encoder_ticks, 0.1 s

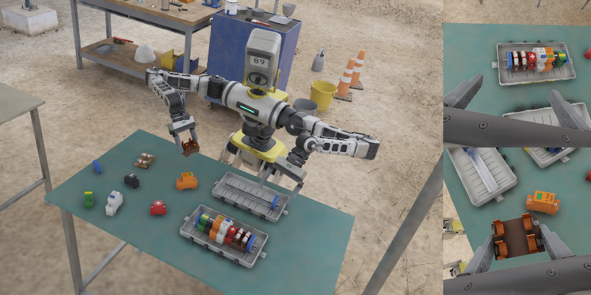R joints 91 60 -82 124 -75 64 -17, 376 -105 129, 10 56 -82, 99 -17 0, 71. L joints 10 96 7 127 84 -66 -147, 430 339 187, 64 -9 -77, -14 -99 0, 110. Torso joints 355. Base. Camera 1414 692 1067, -70 -43 -58, -59 80 12
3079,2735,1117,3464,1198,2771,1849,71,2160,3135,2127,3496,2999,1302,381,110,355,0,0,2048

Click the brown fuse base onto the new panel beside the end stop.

3079,2736,1118,3465,1198,2770,1850,61,2166,3130,2124,3498,2998,1297,380,110,355,0,0,2122
